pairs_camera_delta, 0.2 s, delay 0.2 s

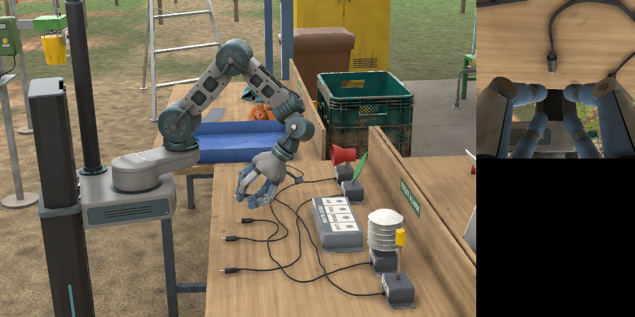R 26 117 1957, -59 78 24, -53 -15 -83, 38, tips 0 -28 157, 28 0 157, 0 28 157, -28 0 157. Base. Camera 847, -4 -94 -33

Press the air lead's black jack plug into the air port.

position x=+1 y=+7 z=+4 rotation rx=+0.0 ry=-0.5 rz=+1.4 grip=+1 thumb thumb_x=+0 thumb_y=+0 thumb_z=+0 index index_x=+1 index_y=+0 index_z=+0 middle middle_x=+0 middle_y=+0 middle_z=+0 ring ring_x=-1 ring_y=+0 ring_z=+0 | base forward=+0 left=+0 turn_left=+0.1
